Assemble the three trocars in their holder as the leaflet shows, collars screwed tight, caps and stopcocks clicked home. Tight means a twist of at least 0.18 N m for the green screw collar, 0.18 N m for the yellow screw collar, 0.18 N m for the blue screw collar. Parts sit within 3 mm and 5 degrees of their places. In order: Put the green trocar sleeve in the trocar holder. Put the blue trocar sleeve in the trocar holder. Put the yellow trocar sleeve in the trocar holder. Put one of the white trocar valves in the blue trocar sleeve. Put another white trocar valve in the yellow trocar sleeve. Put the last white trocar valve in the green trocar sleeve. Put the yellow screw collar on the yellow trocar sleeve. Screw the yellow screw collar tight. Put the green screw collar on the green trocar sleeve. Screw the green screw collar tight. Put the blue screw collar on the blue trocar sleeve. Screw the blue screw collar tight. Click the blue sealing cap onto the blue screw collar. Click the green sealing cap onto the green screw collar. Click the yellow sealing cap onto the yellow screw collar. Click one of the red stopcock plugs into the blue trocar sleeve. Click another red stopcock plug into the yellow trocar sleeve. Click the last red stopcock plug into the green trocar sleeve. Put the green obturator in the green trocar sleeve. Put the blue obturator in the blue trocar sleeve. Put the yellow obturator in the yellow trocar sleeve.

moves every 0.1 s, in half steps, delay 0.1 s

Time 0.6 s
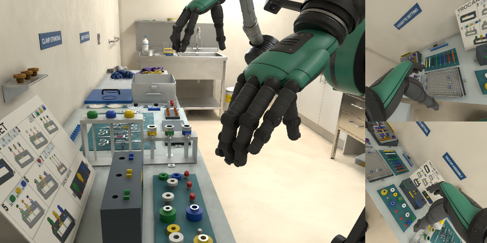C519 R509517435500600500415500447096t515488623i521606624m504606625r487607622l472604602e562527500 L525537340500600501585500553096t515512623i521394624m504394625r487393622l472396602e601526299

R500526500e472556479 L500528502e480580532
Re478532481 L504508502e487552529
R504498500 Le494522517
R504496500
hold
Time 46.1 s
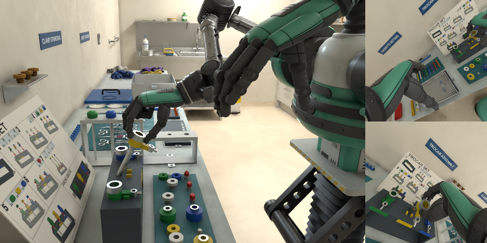C519 R473566416459591495410458489024t515526625i524564626m506565625r490542556l478542551e521495498 L527527349500600500599500512096t515512623i521394624m504394625r487393622l472396602e603520298

R468492498504502468500e504490500
R456492495505502462500e501494494
R453494492505500460500e496500485
R450500494505500460500e490512481
R452498494504500464500e487516474
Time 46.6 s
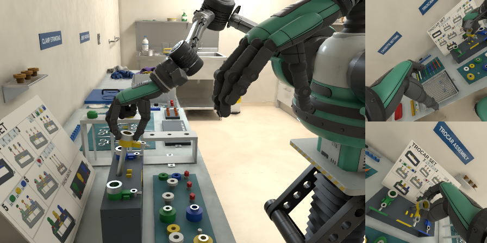C519 R465565415486599499402486489024t515525625i524564626m506565625r490542556l478542551e521495497 L527527349500600500599500512096t515512623i521394624m504394625r487393622l472396602e603520298

R470500494503498476500e490514481
hold
hold
hold
hold
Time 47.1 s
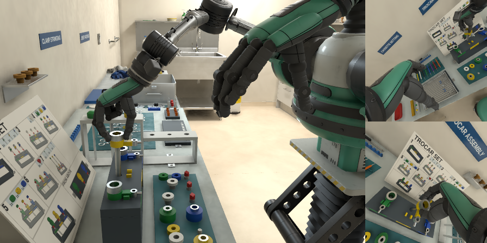C519 R460565414500600501401500488024t515525625i524564626m506565625r490542556l478542551e519497493 L527527349500600500599500512096t515512623i521394624m504394625r487393622l472396602e603520298

hold
R500520502
R498540502498500500500
R500558502
R500564502e491524495
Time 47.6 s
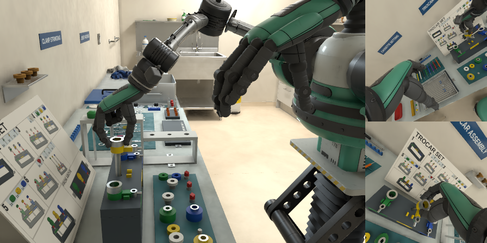C519 R460570414500600500401500488024t515525625i524564626m506565625r490542556l478542551e519499493 L527527349500600500599500512096t515512623i521394624m504394625r487393622l472396602e603520298

R502562500e491520489
R500554500
R500540500
R500530500
R500514500
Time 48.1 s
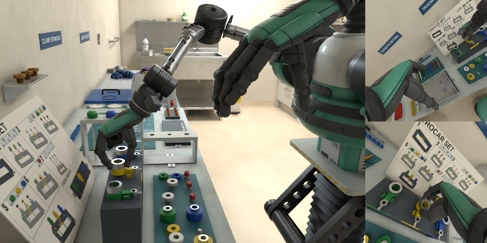C519 R460584415500600500401500488024t515525625i524564626m506565625r490542556l478542551e516505491 L527527349500600500599500512096t515512623i521394624m504394625r487393622l472396602e603520298

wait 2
Rt501507498i500496499m500497499
Rt500499500i500499500m500499500
Ri500501500m500501500
Rt500499500i499502500m500502500
Rt500499500i500503500m500503500
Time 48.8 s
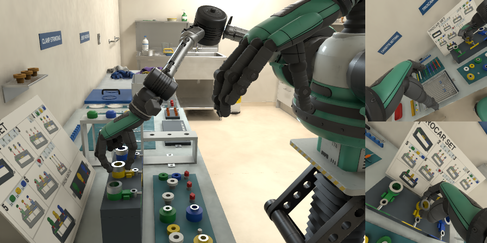C519 R460585415500600500401500488028t515523625i524565626m506566625r490542556l478542551e516506491 L527527349500600500599500512096t515512623i521394624m504394625r487393622l472396602e603520298

Rt500498500i500503500m500503500
R500502500t500493500i500510500m500508500r500499504l500499503
Rt500492500i500510500m500509500
Rt500495500r500497504l501498506
Rr500499505l500499503
Rl500500503
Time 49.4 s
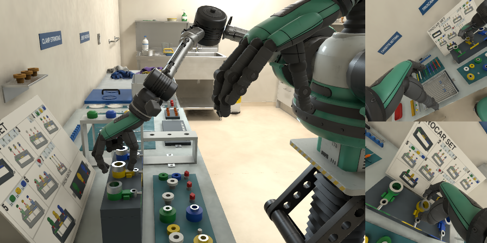C519 R460586415500600500401500488045t515516625i524576626m506576625r490540560l478541554e516506491 L527527349500600500599500512096t515512623i521394624m504394625r487393622l472396602e603520298

Rr500501503l500500502
R500486500r500500502
R500466500r500500502
R509452505500498500500l500500501
R527456513500496500500e515470528
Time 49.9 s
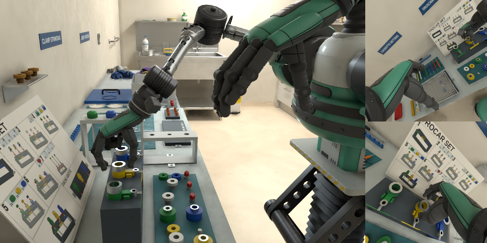C519 R460583415500600500401500488046t515516625i524577626m506577625r490540565l478540558e516505492 L527527349500600500599500512096t515512623i521394624m504394625r487393622l472396602e603520298

R553476525500492500500e518472538
R584502538500490500500e521480557
R601532548500488500500l501499501e520496565
R603556549500488498500e517510562
R588584541500488498500e505530543
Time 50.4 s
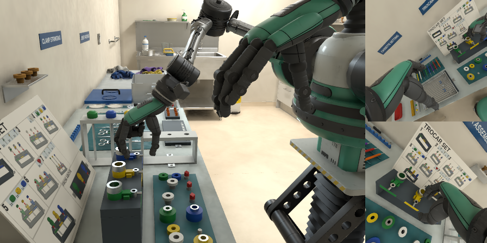C519 R475579422499600499402499481046t515516625i524577626m506577625r490540566l478540559e521499503 L527527349500600500599500512096t515512623i521394624m504394625r487393622l472396602e603520298

R563608530500488498500
R538608517500488498500e486572516
R517588508e485572506
R506556503500496500500e492546501
R500524500
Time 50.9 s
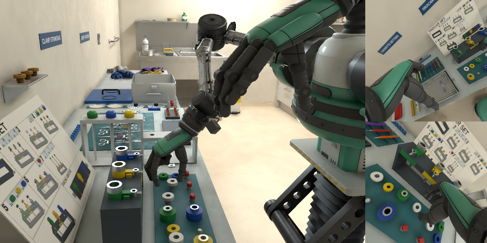C519 R490603428500600500404500472046t515516625i524577626m506577625r490540566l479539560e520513510 L527527349500600500599500512096t515512623i521394624m504394625r487393622l472396602e603520298

hold
hold
R500498500
hold
hold
R500498502
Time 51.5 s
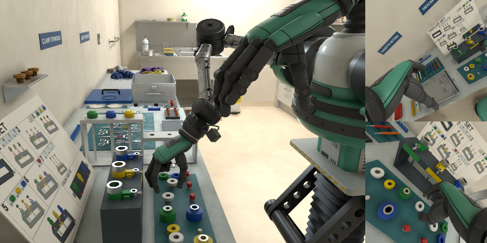C519 R490606428500600500404500471046t515516625i524577626m506577625r490540566l479539560e519515510 L527527349500600500599500512096t515512623i521394624m504394625r487393622l472396602e603520298

hold
hold
hold
R500516500
R500530500
R502538500e496534502
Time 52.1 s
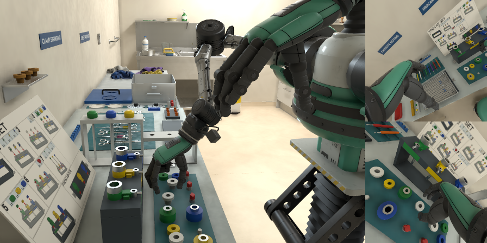C519 R490608429500600500404500471046t515516625i524577626m506577625r490540566l479539560e519516510 L527527349500600500599500512096t515512623i521394624m504394625r487393622l472396602e603520298

R500532500e499540508
R500520500e501532508
Re501512506
hold
hold
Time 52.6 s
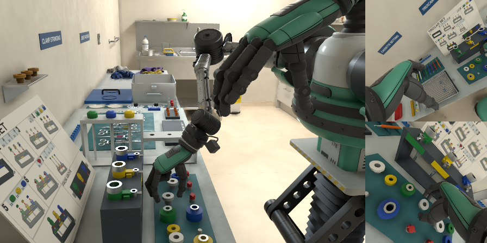C519 R490614428500600500404500471046t515516625i524577626m506577625r490540566l479539560e519523510 L527527349500600500599500512096t515512623i521394624m504394625r487393622l472396602e603520298

Rt500504500i500496500m500497500
Rt500506500i500493500m500495500
Rt500506500
Rt500506500i500493500m500495500
Rt500505500i500493500m500495500
Rt500505500i500493500m500495500
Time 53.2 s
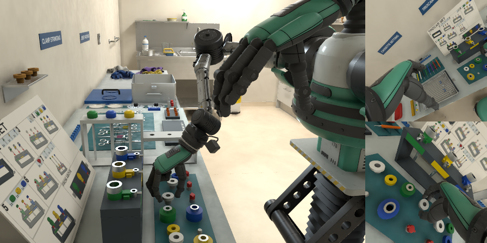C519 R490614428500600500404500471034t515522625i524570626m506572625r490540566l479539560e519523510 L527527349500600500599500512096t515512623i521394624m504394625r487393622l472396602e603520298

Rt500506500i500493500m500495500
Rt500501499i500498499m501495500
Rm501495500
Rm500497500
Rt501508499i499494499m500499499
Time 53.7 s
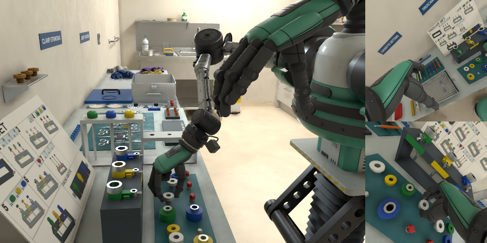C519 R490613428500600500404500471025t514525625i524564626m507564626r490540566l479539560e519523510 L527527349500600500599500512096t515512623i521394624m504394625r487393622l472396602e603520298

Rt501512498i499493499m499499498r500500497l500500498
R500498500t501510499m500499499
R500488500m500498499r500500497l501500497
R502472500t501506499r500500497
R506446503r500500497l501500498e509466513
